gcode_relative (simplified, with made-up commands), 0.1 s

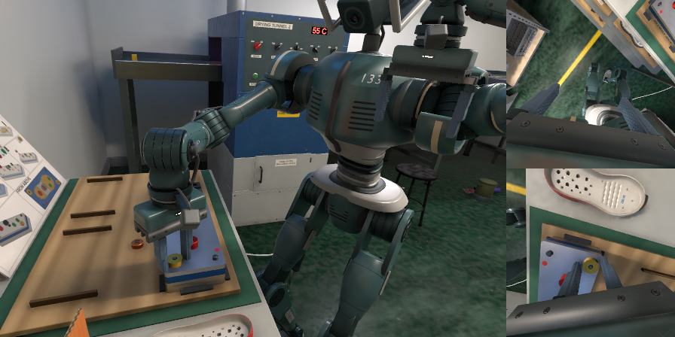R 564 -32 79, -1 0 -100, 100 2 -1, 36. L 215 193 334, 0 0 -100, 0 -100 0, 110. Base. Camera 772 347 444, -66 -63 -40, -71 70 6

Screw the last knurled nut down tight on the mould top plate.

T1 G91 G1 X0.0 Y0.0 Z9.0
